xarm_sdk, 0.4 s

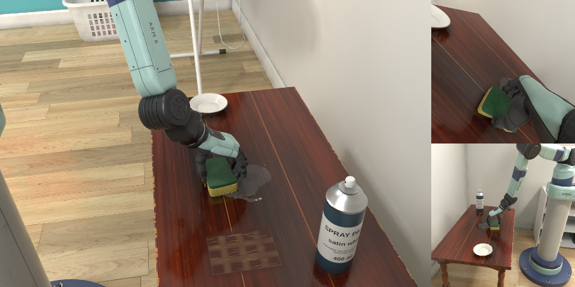R 479 141 472, 0 0 -100, 97 25 0, 49, tips 15 11 125, 21 75 126, 4 74 125, -13 71 122, -28 85 109. Camera 382 -581 1095, 10 80 -60, 99 -15 -3
arm.set_servo_cartesian([479.4, 141.2, 471.8, 179.9, -0.2, 104.4])
arm.set_gripper_position(431)
arm.move_thumb(15.4, 11.0, 124.8)
arm.move_index(21.0, 75.4, 126.1)
arm.move_middle(4.0, 74.0, 125.4)
arm.move_ring(-12.9, 70.6, 121.7)
arm.move_little(-27.8, 85.3, 109.1)

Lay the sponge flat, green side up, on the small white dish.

arm.set_servo_cartesian([454.9, 125.3, 473.6, 180.0, -0.2, 104.3])
arm.set_gripper_position(296)
arm.move_thumb(15.0, 17.6, 124.9)
arm.move_index(21.0, 72.4, 125.6)
arm.move_middle(4.1, 72.8, 125.2)
arm.move_ring(-12.7, 68.2, 121.3)
arm.move_little(-27.8, 85.3, 109.0)
